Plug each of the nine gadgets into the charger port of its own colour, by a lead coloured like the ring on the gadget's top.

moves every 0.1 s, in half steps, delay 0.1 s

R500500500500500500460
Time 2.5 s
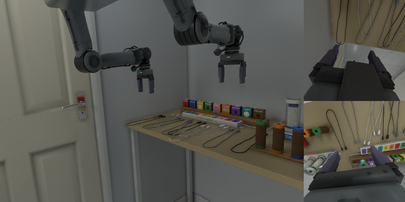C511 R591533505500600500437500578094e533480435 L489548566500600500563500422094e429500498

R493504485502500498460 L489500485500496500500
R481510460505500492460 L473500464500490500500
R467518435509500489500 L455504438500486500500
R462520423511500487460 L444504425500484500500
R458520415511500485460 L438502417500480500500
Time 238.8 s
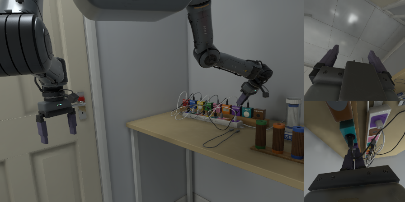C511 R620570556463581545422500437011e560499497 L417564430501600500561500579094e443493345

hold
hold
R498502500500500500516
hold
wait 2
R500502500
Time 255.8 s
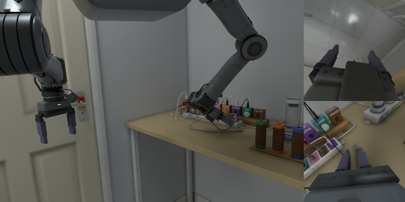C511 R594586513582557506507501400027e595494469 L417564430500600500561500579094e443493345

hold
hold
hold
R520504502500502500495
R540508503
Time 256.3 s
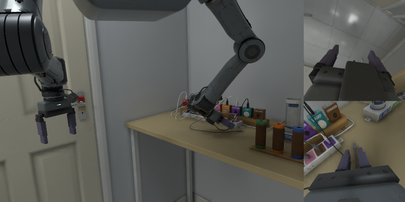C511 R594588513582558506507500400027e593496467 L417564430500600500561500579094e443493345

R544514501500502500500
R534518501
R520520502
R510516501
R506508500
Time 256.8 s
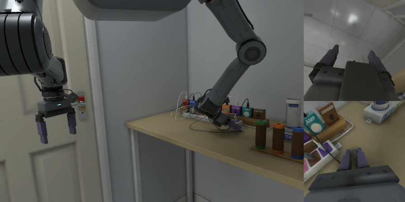C511 R603592514582557504505500400022e592498462 L417564430500600500561500579094e443493345

hold
hold
hold
R498500500500500500478
hold
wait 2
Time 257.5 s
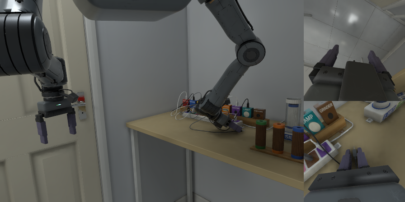C511 R604593514582557505505500400022e592498462 L417564430500600500561500579094e443493345

hold
hold
R500486500
R500458500502502502500
R504432500507510511500
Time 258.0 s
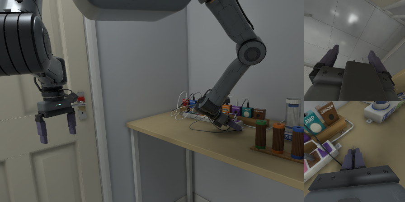C511 R604591514581558505505501400011e593498462 L417564430500600500561500579094e443493345

R512416503514520521500
R517416509522526528500
R525426514528528530500
R531440516528528532500
R537454519528524532500
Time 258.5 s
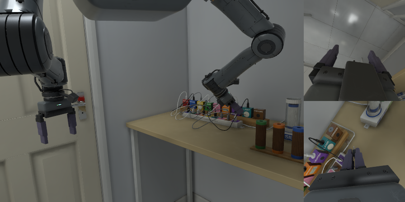C511 R608570516566575502483517403011e601492446 L417564430501600500561500579094e444493345

R541464519528520530500
R545472517528518530500
R545480517526514532500
R541488515521510534500
R539494515519508536500
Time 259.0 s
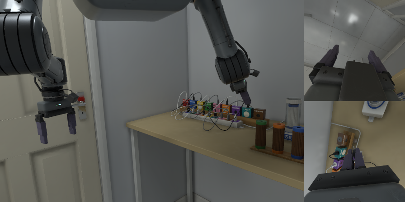C511 R619561522541591513460530413011e564511432 L417564430500600500561500579094e443493345

R537498515519506538500
R537502517517504541500
R541502519516502549500
R542500523516498553500
R539498521514496555500
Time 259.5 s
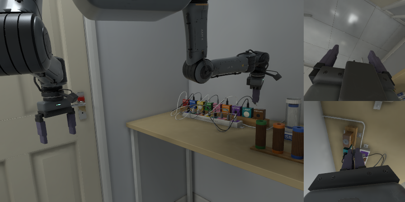C511 R630561526502596528445525420011e545514470 L417564430500600500561500579094e443493345

R535500517508496557500
R531504514506498555500
R527510514504498546500
R519522511502498530500
R512526507499498516500
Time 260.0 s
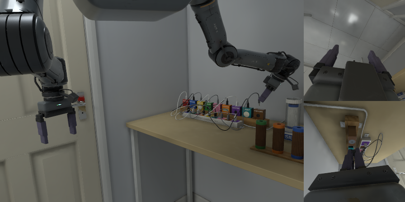C511 R639562531457584534441502419011e575499488 L417564430501600500561500579094e444493345

R502518502500500506500
hold
hold
hold
hold
hold
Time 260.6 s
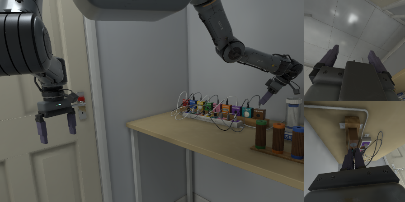C511 R640565532453582534441500419011e582495488 L417564430500600500561500579094e443493345

R500504500
R500506500
R502508500
R500508500
R498508500
R496510500
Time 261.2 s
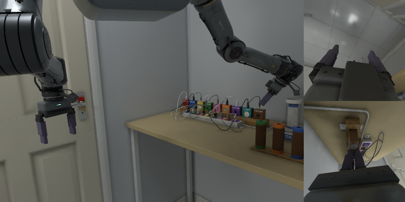C511 R640567532453582534441500419011e583495487 L417564430500600500561500579094e443493345

R494514500
R492516497498500498500
R490516497
R490518499
R488520499
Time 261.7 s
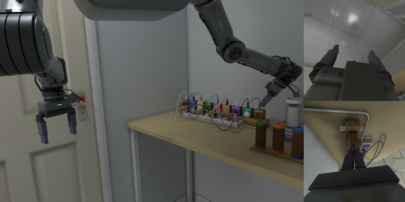C511 R639569532454582534441500419011e582495487 L417564430501600500561500579094e443493345

R488520499
R488524499
R486528499
R484528497
R484526497
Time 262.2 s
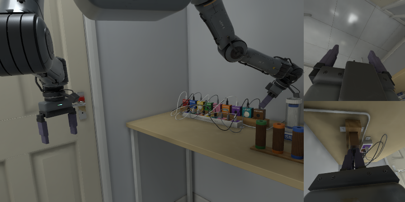C511 R640570532453582534441500419011e584495486 L418564430501600500561500579094e443493345

R490516497
R496506500498500500500
R498504500
hold
hold
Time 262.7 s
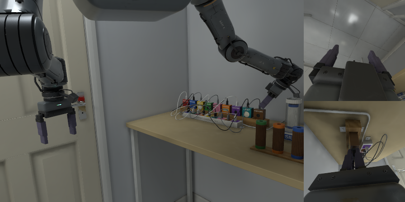C511 R640570532453582534441500419011e584494486 L417564430501600500561500579094e443493345

R498500500500500500500
hold
R500500500
hold
R500500500500500500519
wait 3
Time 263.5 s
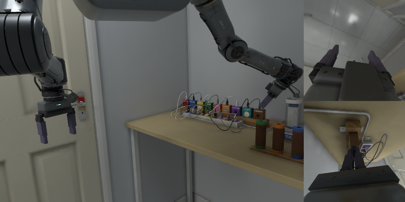C511 R640570532453582534441500419011e584494486 L417564430500600500561500579094e443493345

hold
hold
R504490496
R513466487498500498500
R520446477501496492500
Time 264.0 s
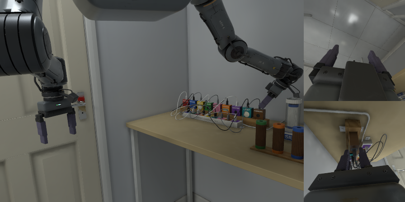C511 R640569531453581534441500419030e584494486 L417564430500600500561500579094e443493345

R512440469506488478500
R501442462509482465500
R479458456509476457500
R465470453510472451500
R452476444508472448500
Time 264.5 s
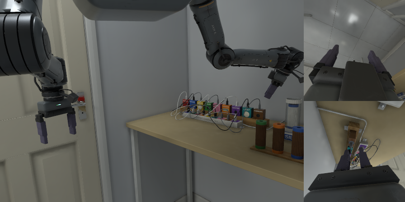C511 R641554523471589534453518413030e569502487 L417564430500600500561500579094e443493345

R443474435506472450500
R437472427499470456500
R434470423493468459500
R434472423486468467500e404510465
R437474429484468477500e423508460
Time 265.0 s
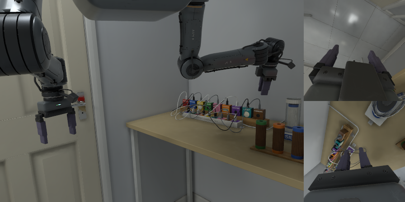C511 R626546505503595533491533406030e536510482 L417564430500600500561500579094e443493345

R452478442483472487500e448504466
R465484459485478493500
R482492479492486495500
hold
hold
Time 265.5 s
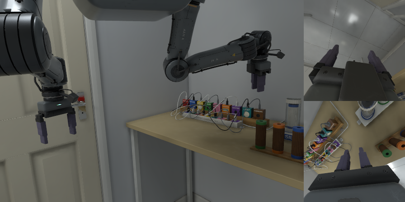C511 R615541491510597522516520403030e523511474 L417564430500600500561500579094e443493345

hold
hold
hold
hold
hold
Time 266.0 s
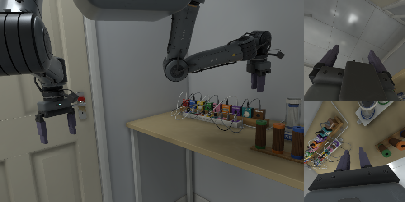C511 R615541491510597522516520403030e523511475 L417564430500600500561500579094e443493345

hold
hold
hold
hold
hold
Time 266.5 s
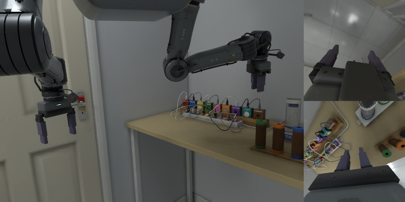C511 R615541491510597522516520403030e523511475 L417564430500600500561500579094e443493345

done
